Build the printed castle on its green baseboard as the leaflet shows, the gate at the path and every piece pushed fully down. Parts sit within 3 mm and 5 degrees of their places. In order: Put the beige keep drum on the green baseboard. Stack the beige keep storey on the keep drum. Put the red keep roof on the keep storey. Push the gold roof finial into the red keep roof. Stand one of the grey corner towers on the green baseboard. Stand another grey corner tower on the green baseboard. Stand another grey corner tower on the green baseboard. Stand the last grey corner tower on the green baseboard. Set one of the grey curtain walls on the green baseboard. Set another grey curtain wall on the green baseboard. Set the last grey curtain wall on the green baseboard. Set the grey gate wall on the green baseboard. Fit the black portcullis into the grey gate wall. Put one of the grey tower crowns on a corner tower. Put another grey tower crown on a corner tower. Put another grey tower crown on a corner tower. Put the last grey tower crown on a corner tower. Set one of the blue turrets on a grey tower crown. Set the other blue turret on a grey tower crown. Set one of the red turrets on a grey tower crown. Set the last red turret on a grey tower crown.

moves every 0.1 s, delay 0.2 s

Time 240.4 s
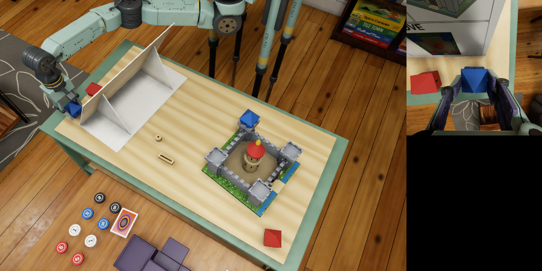C562 R374732405500600500440500420049e430685475

R500467532500503500500
R500468533500503500500
R500470530500502499500
R501475525500502499500
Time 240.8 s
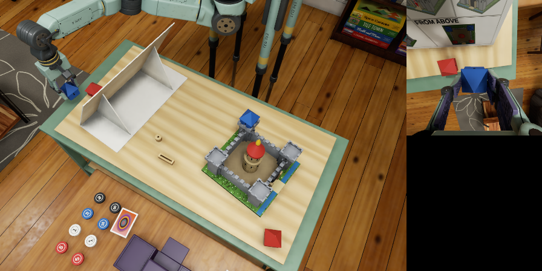C562 R374717419499600500437499423049e431678487

R500483517
R500490510
R500495504
R500498502
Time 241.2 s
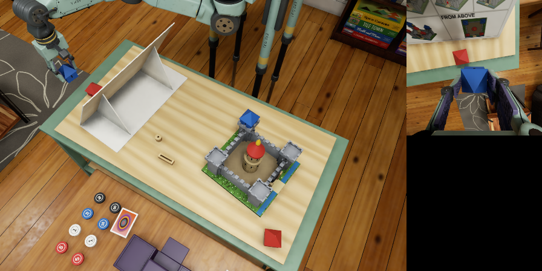C562 R375709427500600499435499424049e432674492

hold
hold
hold
B496502500
B486508500
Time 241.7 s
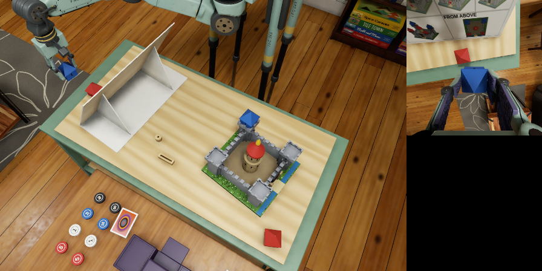C562 R375708427500600500435500424049e432673492

B472516500
R502497501 B461522500
B457523500
B461521500
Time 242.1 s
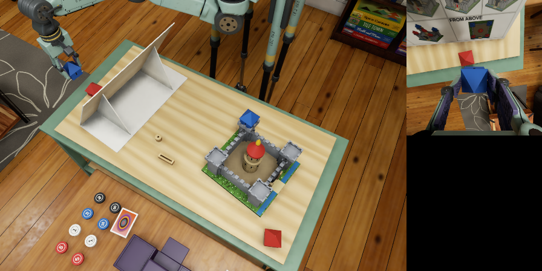C562 R383709431501600500435500424049e443673497

B470516500
B484509500
hold
hold
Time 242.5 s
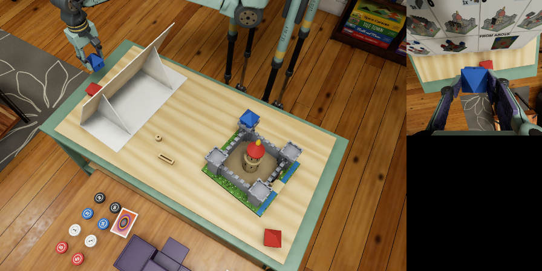C562 R400708438500600499435499424049e458673503

hold
hold
hold
hold
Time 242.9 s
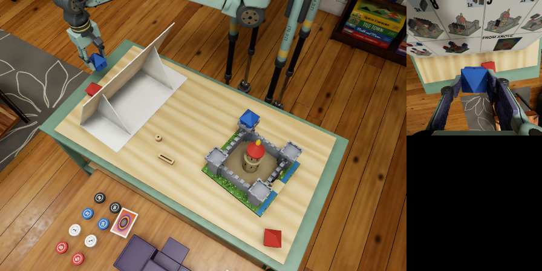C562 R400708438500600500435500424049e457673503

hold
hold
R505499505
R511497511
R520494521
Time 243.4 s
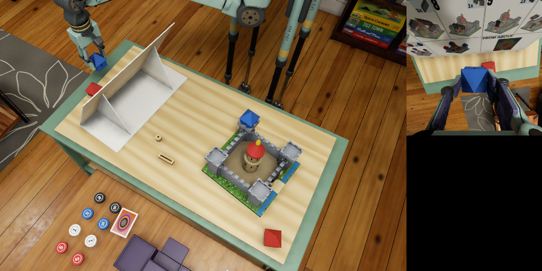C562 R400708438500600500435500424049e457673504

R529493530
R536492536
R539491537
R540492535
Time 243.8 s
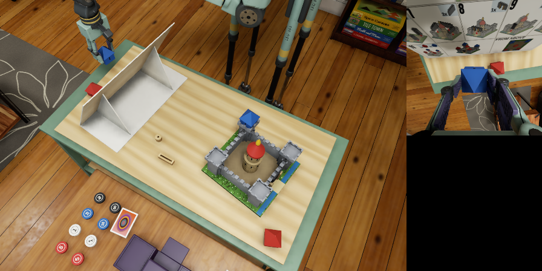C562 R410706449499600500435499424049e461672523

R542492535
R543491533
R544491530
R547491528e532484534
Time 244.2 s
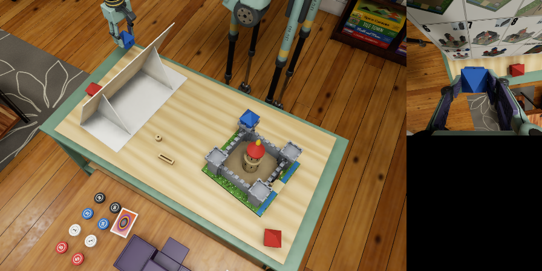C562 R428702464499600499435498424049e471671542

R548491524e535481532
R550491519e530489526
R552492514
R553492506e515500514
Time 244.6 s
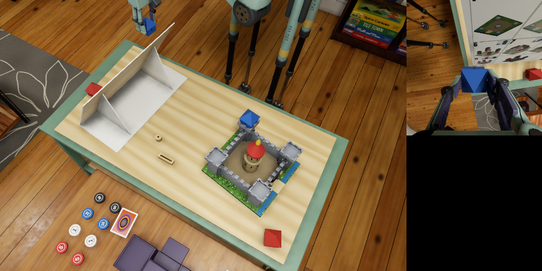C562 R449699476499600499435499424049e485666556

R553491497e506500505
R550491486e495498494
R548492477e486495484
R543492469e473496470
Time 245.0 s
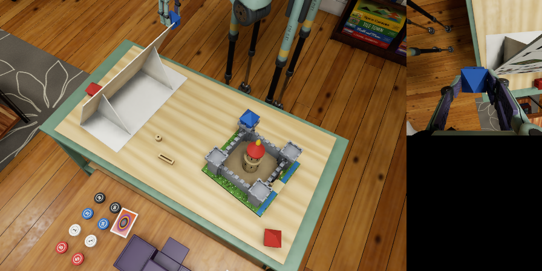C562 R472695477499600500435499424049e489665560

R539491462e462499456
R533491456e460498446
R528491453e466493440
R524492452e474490439
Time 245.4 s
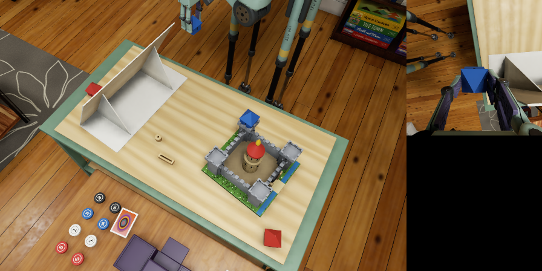C562 R490691462499600500435499424049e475663542

R521492449e483487439
R518492449e494481445
R516491447e500480446
R513491448e497491442
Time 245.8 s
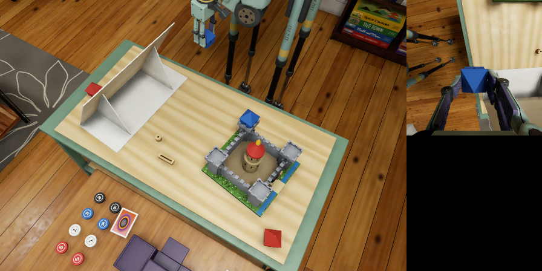C562 R500688441500600501435500424049e467656516

R511491446e498497440
R510492446499500500500e500502439
R509492446e506501442
R507492446
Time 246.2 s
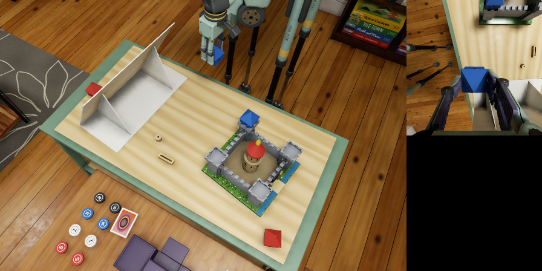C562 R505684418500600501435501424049e467654489

R505492446
R504495444
R503499444
R502503445
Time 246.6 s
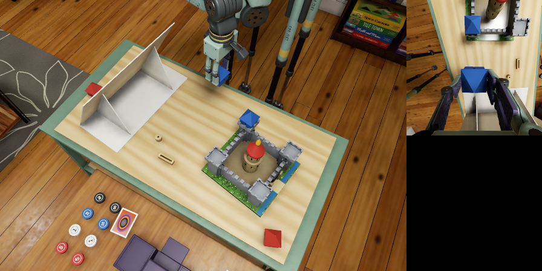C562 R508681394500600501435501424049e474652468

R501507446
R500514450
R498521457
R497530459
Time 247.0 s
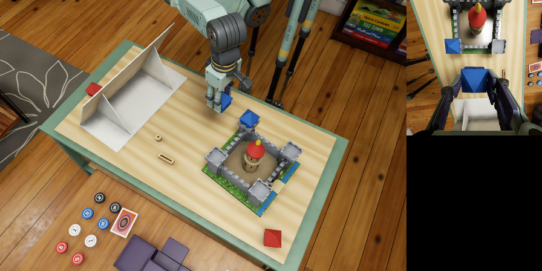C562 R509683371500600501435501424049e483655448

R496537461
R495539466
R495537473
R497527485
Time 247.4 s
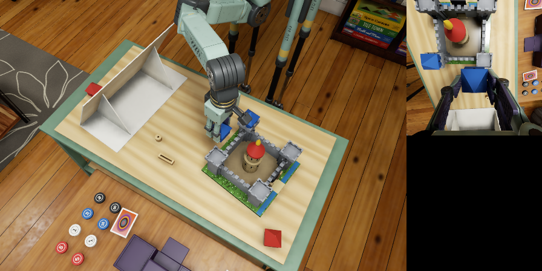C562 R508697353500600501435501424049e489663436

R499518494
R499509498
R499504500
hold
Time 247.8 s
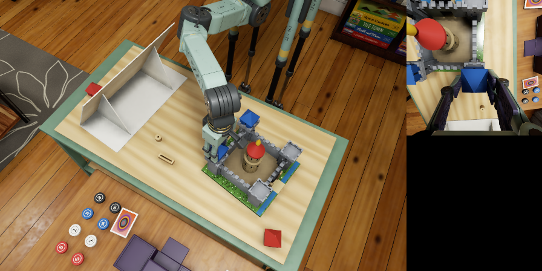C562 R507707348500600500435500424049e488668434

hold
R501500500
hold
hold
hold
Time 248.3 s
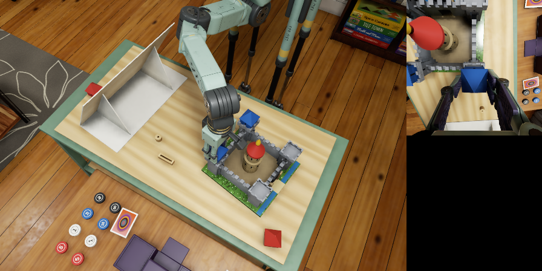C562 R507708348500600500435500424049e488668434

R500501500
R500503500
R499504500501501499500
R499505500
R500506500500500500500
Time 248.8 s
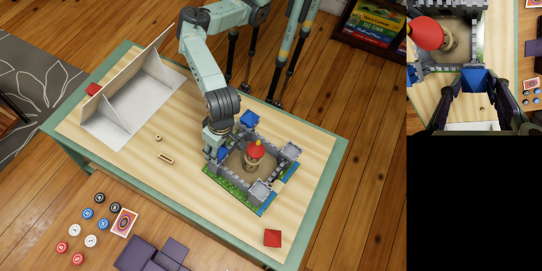C562 R506709348500600500435501424049e488669434

R500506500
R500505500
R500505500
R500505501
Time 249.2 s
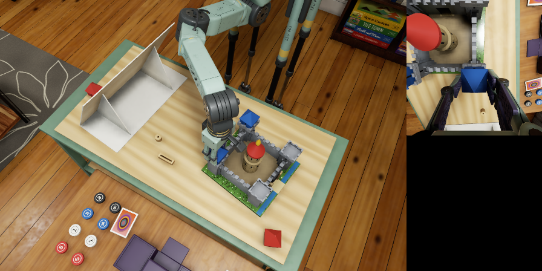C562 R506712348500600500435501424049e487670434

R500505501
R500504500
hold
hold
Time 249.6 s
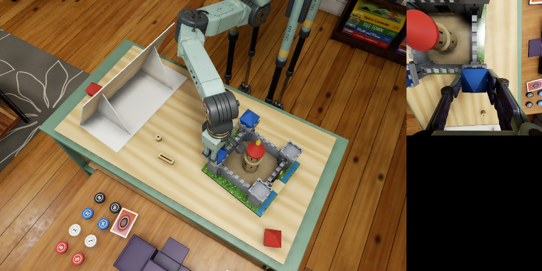C562 R507714348500600500435500424049e486670434

R500502500500500500514
hold
hold
hold
hold
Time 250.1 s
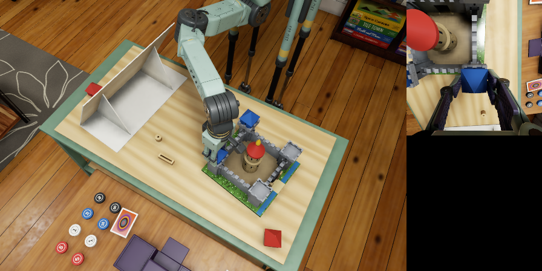C562 R507714348500600500435500424056e486671434

hold
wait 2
R500494500
R500488500
R500478500
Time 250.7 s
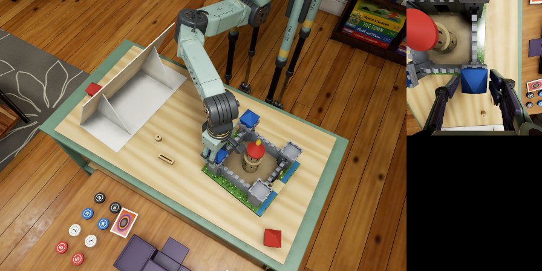C562 R507714348500600500435500424063e486670434

R498470500
R492469502
R483472504
R472481507
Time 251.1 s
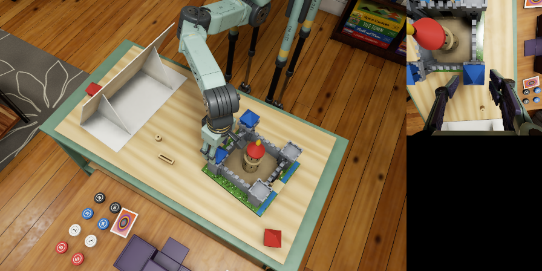C562 R506703348500600500435500424063e490665434

R465491509
R463497510
R467499509
R477500506
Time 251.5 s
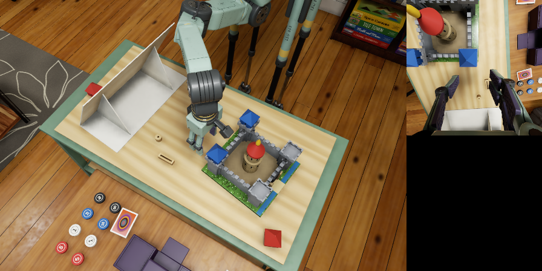C562 R493696352501600500435500424063e487664438

R486500504
R493500502
hold
hold
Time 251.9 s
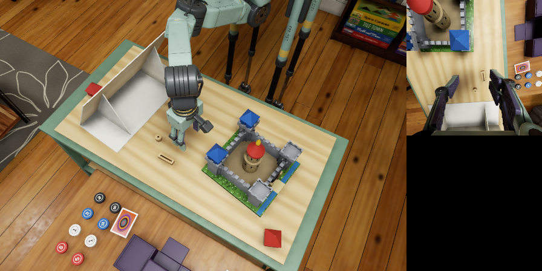C562 R484696354501600500435501424063e485664440

R500500500
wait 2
B504502500
B514508500
B524515500
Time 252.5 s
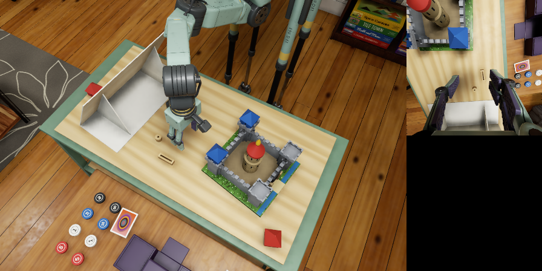C562 R483696354500600500435500424063e484664439

B527517500
B520513500
hold
hold
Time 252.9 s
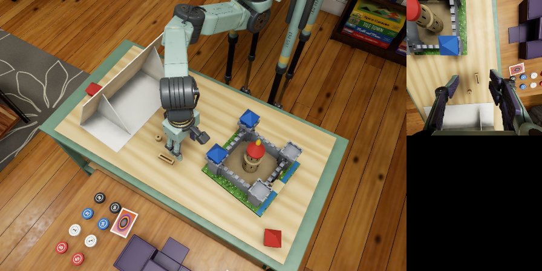C562 R482697342500600501435501424063e483664427

hold
hold
hold
hold
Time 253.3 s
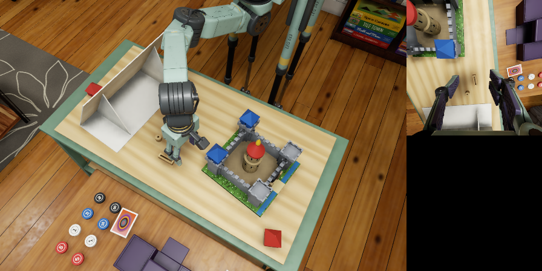C562 R482696342500600500435500424063e483664427

R496496504
R490492509500499500500
R481484517
R475477524500499500500
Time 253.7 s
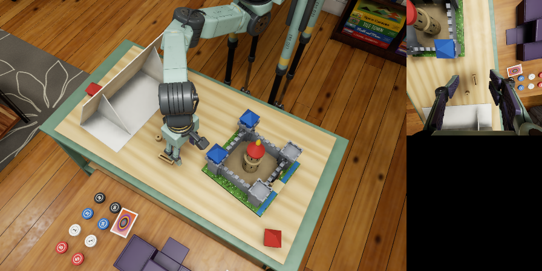C562 R481695343500600500435500424063e482663429

R470474529500498500500
R466474532500498500500
R464479533500498500500
R463485535501497500500
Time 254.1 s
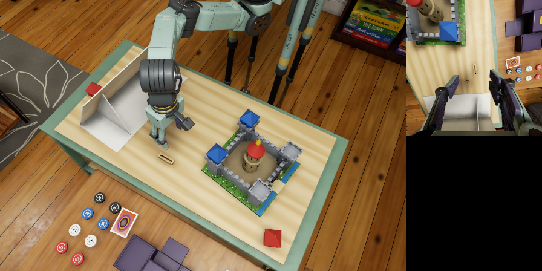C562 R469685354500600500437500422063e478658439

R461489536501497500500
R461491536500498500500
R461492536500498500500
R461492536500497500500
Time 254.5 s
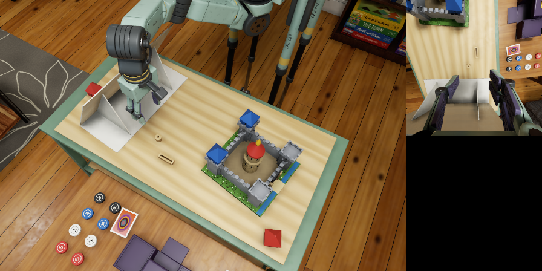C562 R453678370500600500440500420063e472656450

R461493536
R460495537501498500500e496494520
R460497537501497501500e497494519
R462499536500497501500e495499517
